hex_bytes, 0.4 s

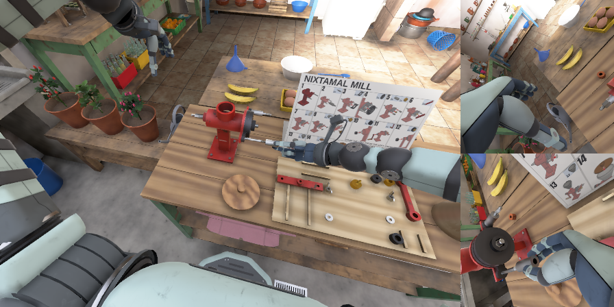R 142 437 341, -97 2 26, 14 87 47, 10, tips 13 28 104, 20 51 105, 5 50 105, -8 36 47. L -184 261 486, 0 100 0, -23 0 -97, 81, tips 13 10 103, 18 -89 104, 3 -89 105, -11 -90 102. Base. Camera 607, 0 82 57, 100 0 0

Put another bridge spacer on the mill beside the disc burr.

7F77F88C3800800800FFF8008008008008008008008008008008008008058007FF800800800000800800800800800800800800800800800800800800800
